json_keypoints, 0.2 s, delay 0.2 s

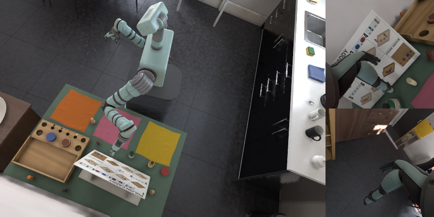R 379 -252 921, -16 0 -99, 99 0 -16, 81, tips 13 -10 103, 18 89 104, 3 90 105. L 106 584 982, 1 0 -100, -34 -94 0, 78, tips 12 6 104, 18 -85 105, 3 -84 106. Base. Camera 4 854 2214, -9 -44 -89, -97 -17 19
{"right": {"points": [397.7, -252.4, 1039.5, 329.2, -252.5, 928.9, 428.5, -252.5, 913.1], "thumb": [12.6, -10.3, 103.3], "index": [17.8, 89.0, 104.3], "middle": [3.4, 89.6, 105.3]}, "left": {"points": [104.4, 584.1, 1102.2, 88.9, 538.1, 982.1, 122.2, 629.9, 982.4], "thumb": [12.4, 5.6, 104.5], "index": [18.2, -85.0, 105.5], "middle": [3.0, -84.3, 105.5]}, "base": [0.0, 0.0, 0.000]}

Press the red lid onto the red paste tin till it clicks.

{"right": {"points": [397.5, -252.1, 1039.6, 329.1, -252.2, 929.0, 428.5, -252.3, 913.2]}, "left": {"points": [14.0, 594.3, 1104.2, 3.0, 546.3, 984.5, 24.4, 641.1, 984.0], "index": [18.1, -85.0, 105.5], "middle": [3.0, -84.5, 105.5]}}
